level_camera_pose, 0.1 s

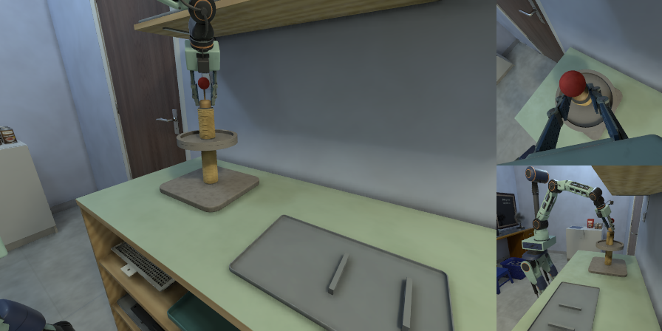R -149 52 806, -12 82 56, 98 1 20, 40. Base. Camera 1232, 0 35 94, 100 1 0
R463513451488582556598501520040 B500500500

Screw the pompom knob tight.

R463513451482582554595501531030
